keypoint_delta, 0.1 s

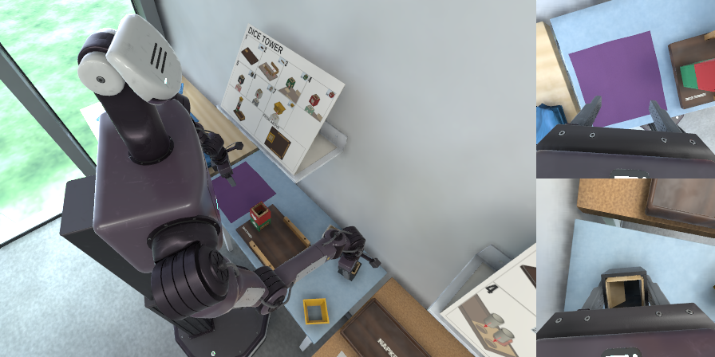R 303 1059 358, 18 97 -14, -59 0 -81, 59. L -165 945 717, 20 98 7, 30 1 -95, 82. Base. Camera 1089, -1 80 59, 100 1 0

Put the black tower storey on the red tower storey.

R488470502491499496513500511 L500500500
